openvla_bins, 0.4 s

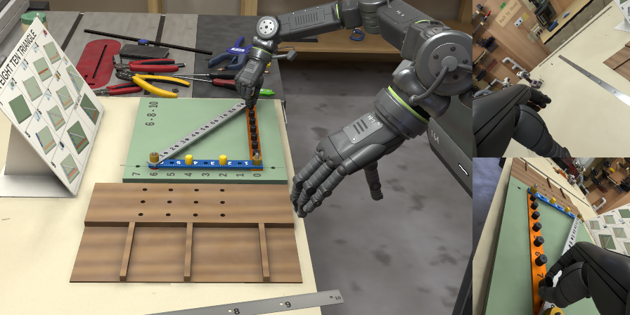R 40 -148 1671, -3 84 54, -58 43 -70, 6, tips 13 26 104, 13 50 105, 5 38 52, -8 35 47, -18 35 43. L 123 47 738, -3 84 54, 98 -7 16, 81, tips 13 10 103, 18 -89 104, 3 -90 105, -11 -90 102, -24 -88 86. Base. Camera 829, 3 -84 -54

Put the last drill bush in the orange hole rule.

128 130 130 128 128 128 0 128 128 128 128 128 128 128 128 128 128 128 128 128 128 128 128 128 128 128 128 128 255 128 128 128 128 128 128 128 128 128 128 128 128 128 128 128 128 128 128
